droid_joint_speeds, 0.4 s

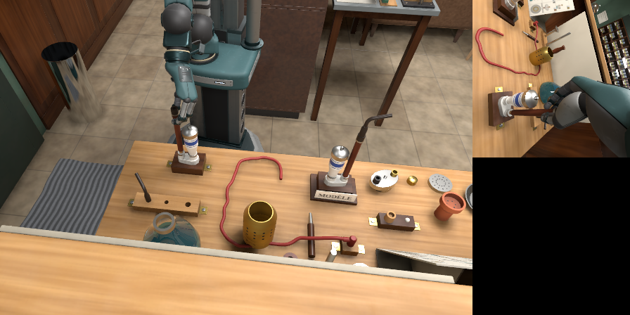R joints -14 -4 120 22 -37, 525 106 203, 26 -31 -91, 74 68 -2, 8, tips 15 35 125, 21 57 124, 4 58 125. Torso joints 478. Base. Camera 1124 426 832, -62 -16 -77, -26 97 1

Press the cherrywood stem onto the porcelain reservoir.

[0.00, 0.02, 0.05, -0.06, 0.00, 1.00, 0.005, 0.031, -0.013, 0.002, -0.003, -0.001, 0.005, -0.012, -0.007, 0.000, 0.000, 0.000, 0.000]
